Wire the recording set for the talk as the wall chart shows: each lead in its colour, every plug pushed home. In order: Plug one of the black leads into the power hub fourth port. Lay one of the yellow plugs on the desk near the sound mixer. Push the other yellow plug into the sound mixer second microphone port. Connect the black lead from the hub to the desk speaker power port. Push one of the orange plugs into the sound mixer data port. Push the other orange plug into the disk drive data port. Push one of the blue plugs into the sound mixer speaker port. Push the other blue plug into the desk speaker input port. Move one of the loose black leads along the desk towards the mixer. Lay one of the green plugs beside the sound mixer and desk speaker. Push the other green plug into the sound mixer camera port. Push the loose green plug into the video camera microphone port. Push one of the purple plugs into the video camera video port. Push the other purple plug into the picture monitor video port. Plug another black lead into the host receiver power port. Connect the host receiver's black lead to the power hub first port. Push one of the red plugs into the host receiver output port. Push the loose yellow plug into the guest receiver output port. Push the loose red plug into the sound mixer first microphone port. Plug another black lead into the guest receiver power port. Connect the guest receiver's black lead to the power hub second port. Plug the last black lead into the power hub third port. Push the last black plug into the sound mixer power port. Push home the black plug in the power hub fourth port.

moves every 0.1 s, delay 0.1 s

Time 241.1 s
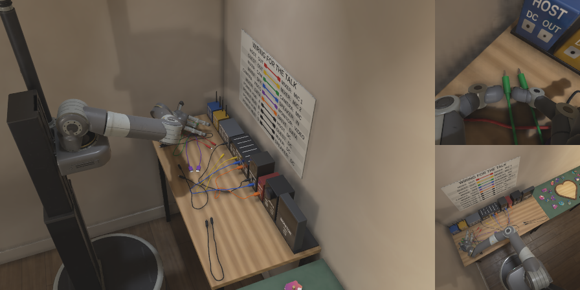C540 R461843709552567552578487439009t500483658i530625657m500515660r470625657e448759584

Rt500504500m500495500
Rt500502498i500499501m500494497r500499501
Rt500504498i500495504m500492496r500495504
Rt500505497i500493506m500491495r500493506
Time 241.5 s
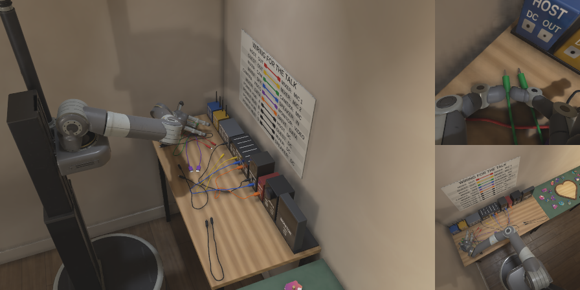C540 R461843708552567552578487439005t500485658i530624657m500513661r470625657e448759584

Ri500493506r500493506
Ri500494505m500490495r500493506
Rt500506496i500495504m500490494r500493506
hold
